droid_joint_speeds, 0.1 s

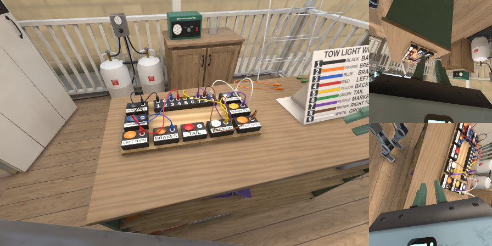R joints 128 82 -87 109 -55 83 67, 421 -346 1114, 10 57 -81, 57 64 52, 21. L joints 146 103 -96 77 -58 99 -67, 349 625 1115, 44 -56 -70, 79 61 1, 26. Torso joints 436. Base. Head 5 47. Camera 176 8 1347, 68 6 -73, 8 -100 0

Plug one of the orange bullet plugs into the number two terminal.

[0.00, 0.01, 0.00, 0.01, 0.00, 0.00, -0.01, 0.81, 0.00, 0.01, 0.01, 0.02, 0.00, 0.01, 0.01, 0.77, 0.000, 0.041, -0.101, -0.11, 0.00, 0.00]
